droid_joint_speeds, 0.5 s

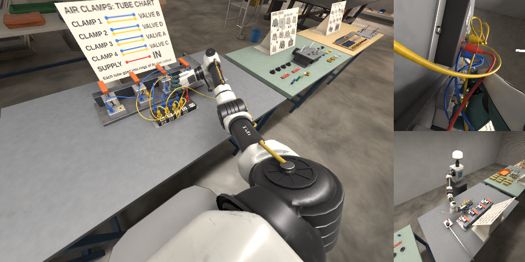R joints 58 33 49 94 -97 -147, 652 -326 59, 77 48 -42, -50 86 6, 13, tips 18 27 106, 17 67 108, 7 44 74, -10 40 66, -22 39 60. Torso joints 266. Base. Camera 103 -50 503, 43 -38 -82, -59 -80 6

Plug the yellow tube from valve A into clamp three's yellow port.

[-0.14, 0.21, 0.43, 0.11, 0.08, 0.48, 0.86, 0.000, 0.000, 0.000, 0.000, 0.000, 0.000, 0.000, 0.000, 0.000, 0.000, 0.000, 0.000, 0.000, 0.000, 0.000, 0.000, 0.000, 0.000, 0.000]
